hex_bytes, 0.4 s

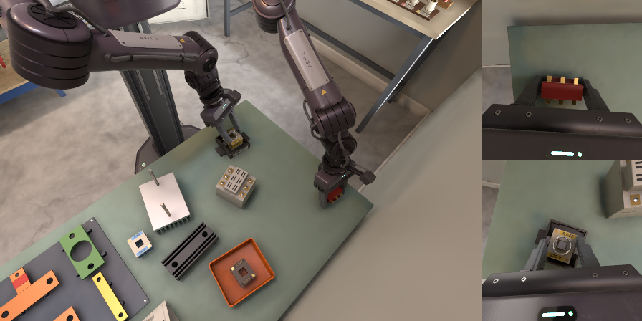R 2 642 461, 41 88 -24, -49 -1 -87, 47. L 299 687 272, 22 93 -30, -81 0 -59, 66. Base. Camera 1568, 4 87 49, 100 -4 0

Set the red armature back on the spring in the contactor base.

84381B7667FC7F77FF34782D7F972380080080074C800800800
